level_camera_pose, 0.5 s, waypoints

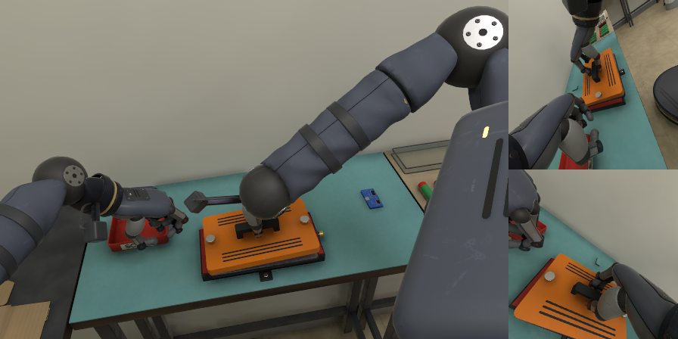R -30 548 470, 0 100 0, -7 0 100, 6, tips 15 37 123, 23 58 125, 6 58 124, -10 42 56, -22 42 51. L -206 542 443, 1 100 1, -86 1 -51, 8, tips 18 -31 106, 18 -63 107, 7 -43 75, -10 -40 66, -22 -39 60. Base. Camera 608, -4 65 76, 100 6 0
R493637367500600500493500600006t500500500i500500500m500500500r500500500l500500500 L449636361501600501414501449008t500500500i500500500m500500500r500500500l500500500 B500500500

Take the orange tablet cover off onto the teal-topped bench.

R492637367500600500493500600000t503524490i498486495m499490495r500500501 Ll501500500
